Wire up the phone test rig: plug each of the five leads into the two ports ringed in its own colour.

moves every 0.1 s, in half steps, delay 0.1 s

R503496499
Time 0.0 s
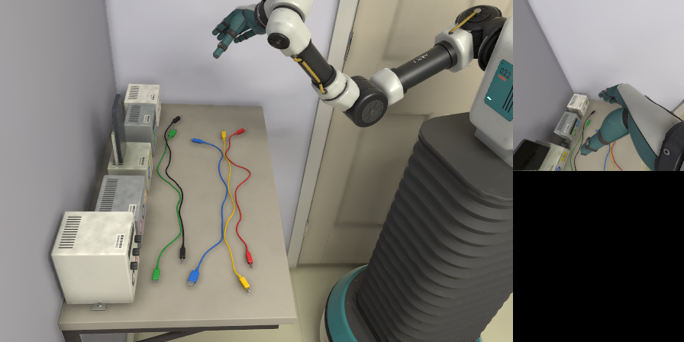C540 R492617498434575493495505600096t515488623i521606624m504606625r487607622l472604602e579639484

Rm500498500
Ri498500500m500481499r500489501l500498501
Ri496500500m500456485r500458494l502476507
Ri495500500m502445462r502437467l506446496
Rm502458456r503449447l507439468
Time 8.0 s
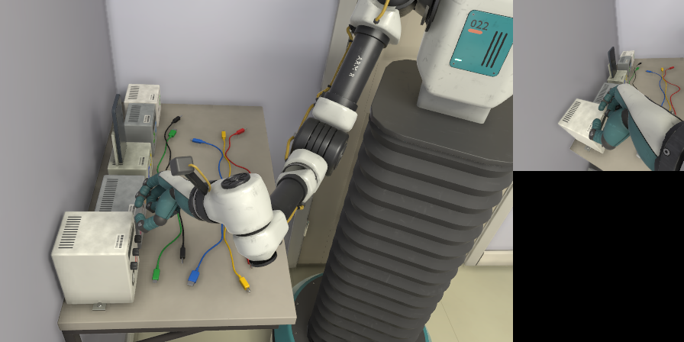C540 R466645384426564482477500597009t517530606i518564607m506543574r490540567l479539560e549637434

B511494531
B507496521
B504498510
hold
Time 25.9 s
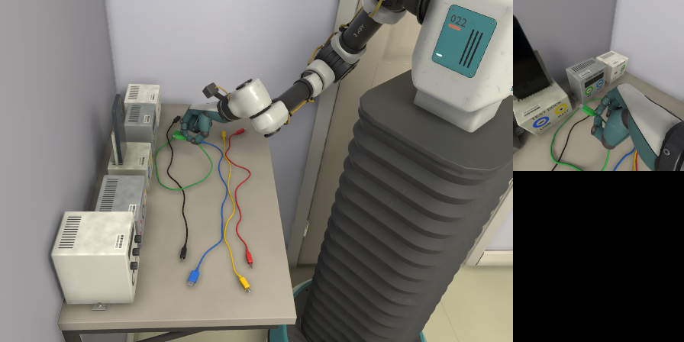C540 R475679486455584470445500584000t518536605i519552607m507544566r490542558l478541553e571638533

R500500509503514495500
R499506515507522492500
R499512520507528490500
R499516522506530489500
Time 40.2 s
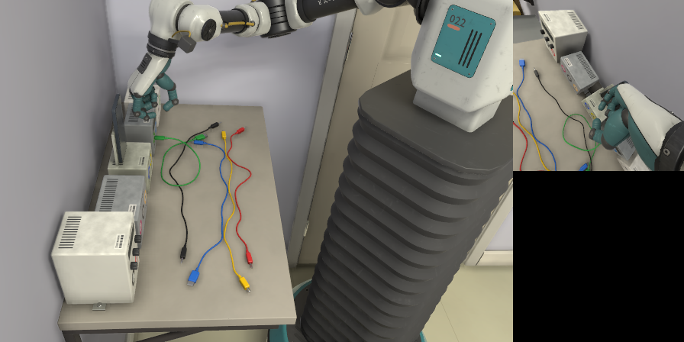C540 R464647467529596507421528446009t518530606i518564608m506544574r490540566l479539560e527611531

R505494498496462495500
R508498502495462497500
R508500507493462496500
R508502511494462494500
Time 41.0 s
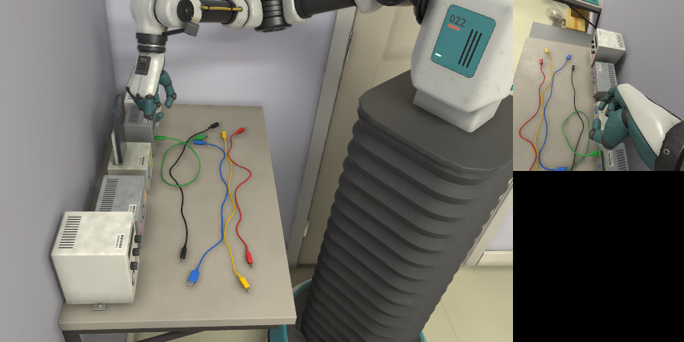C540 R466648470529595514463525410009t518530606i518564608m506544574r490540566l479539560e524608530

R507514524492462498500
R508518527491462500500
R508522532491462500500
R508528536493462501500
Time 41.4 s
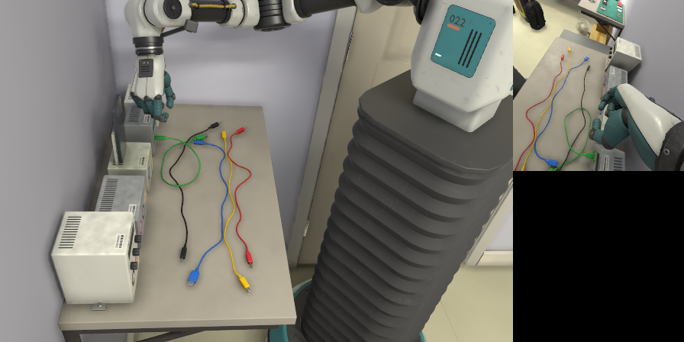C540 R467652475526595515490519402009t518530606i518564608m506544574r490540566l479539560e523607530

R509534541493462501500
R511538547495462502500
R514540551496462503500
R516544554497460501500
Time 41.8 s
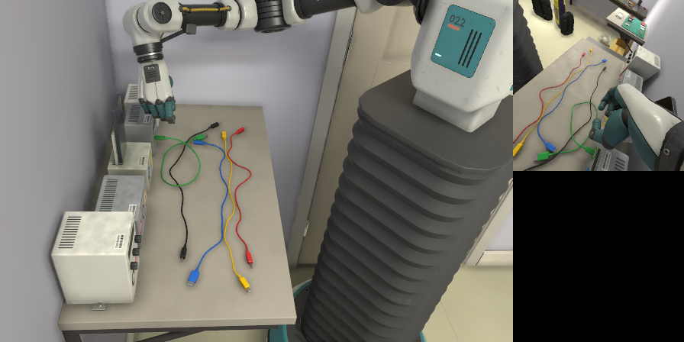C540 R468659483521596517516513402009t518530606i518564608m506544574r490540566l479539560e524608530

R518544555498460499500
R520544556500462500500
R522544557500462500500
R525542559499462497500
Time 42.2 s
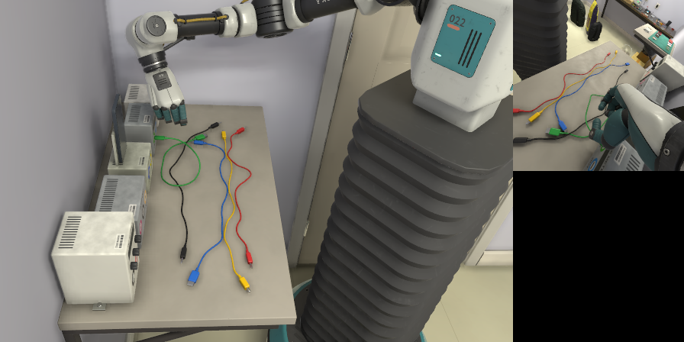C540 R471669495516597520543512411009t518530606i518564608m506544574r490540566l479539560e525611529

R528540558498460495500
R532540558499460493500
R535538557498462492500
R534536555499466490500
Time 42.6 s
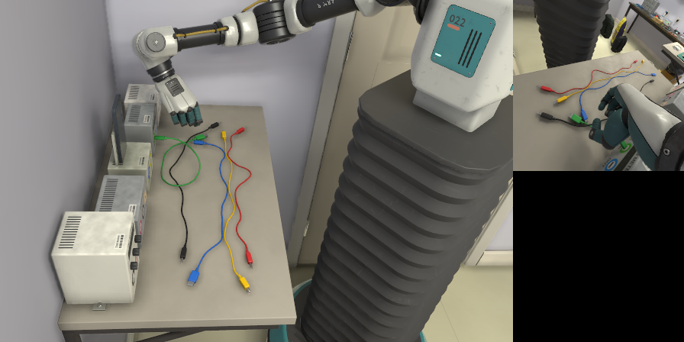C540 R477680510513596523569508428009t518530606i518564608m506544574r490540566l479539560e527615527

R535536548497468489500
R532538538496474491500
R524538527498486495500
R516526513499494497500
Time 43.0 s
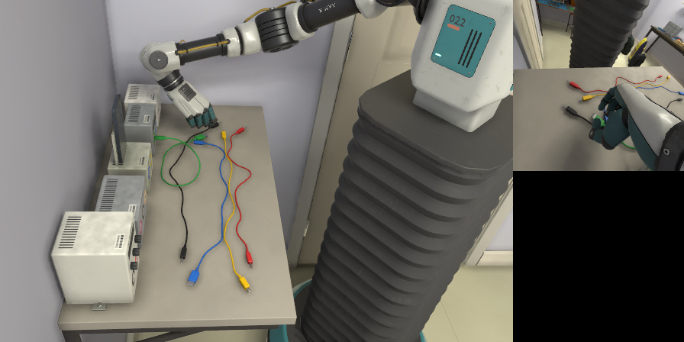C540 R483688518515596523582501443009t518530606i518564608m506544574r490540566l479539560e528619525

R507512504
hold
hold
R504494497
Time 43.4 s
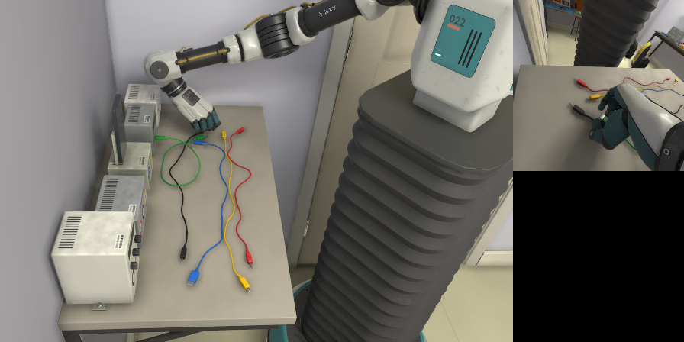C540 R484692521515596523584500445009t518530606i518564608m506544574r490540566l479539560e529621523

hold
R504498500499502502500
R507506508498514504500
R511512517495526504500
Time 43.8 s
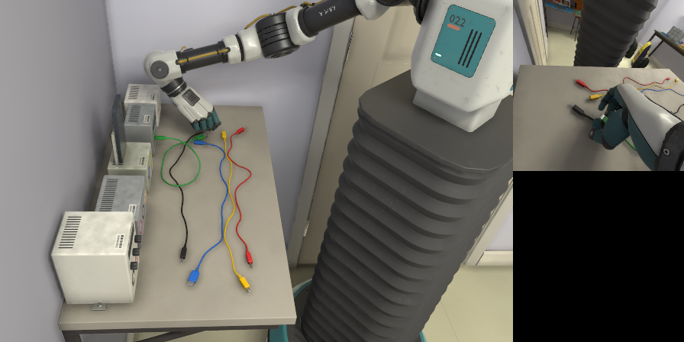C540 R484692521515596522583500444009t518530606i518564608m506544574r490540566l479539560e529620525

R512516520494530506500
R513516518494528506500
R510516515495520504500
R510516507496510503500
